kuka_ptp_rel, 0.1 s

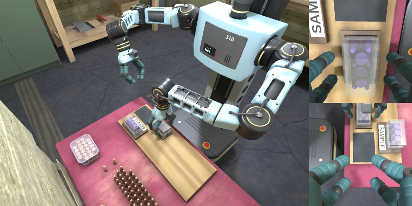R joints 69 69 -62 114 108 -79 43, 430 -190 194, 0 50 -86, 100 0 0, 28, tips 19 -22 131, 19 22 131, -19 22 131, -19 -22 131. L joints 72 18 -85 93 73 -91 74, 440 8 57, 0 0 -100, -100 -1 0, 69, tips 19 43 131, 19 -43 131, -19 -42 131, -19 43 131. Torso joints 436. Base. Camera 760 349 710, -43 -52 -73, -78 63 0

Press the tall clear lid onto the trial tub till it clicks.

R: GRIP(27.9)
L: PTP_REL {A1 0.75, A2 0.29, A3 0.83, A4 0.81, A5 0.81, A6 -1.15, A7 0.29}
L: GRIP(70.1)
